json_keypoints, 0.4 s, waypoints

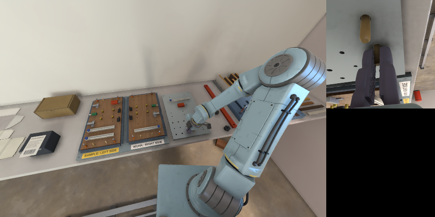R 377 34 19, -6 25 -97, -98 -21 0, 6. Base. Head 2 49. Camera 17 187 655, 65 2 -76, 3 -100 0
{"arm": {"points": [383.4, 3.1, 134.9, 389.4, 36.3, 19.0, 363.9, 30.9, 19.0]}, "base": [0.0, 0.0, 0.000], "head": [0.026, 0.863]}

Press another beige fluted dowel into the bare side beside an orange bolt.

{"arm": {"points": [384.3, 3.6, 145.9, 387.5, 36.2, 30.0, 367.9, 32.0, 30.0]}, "head": [0.025, 0.862]}
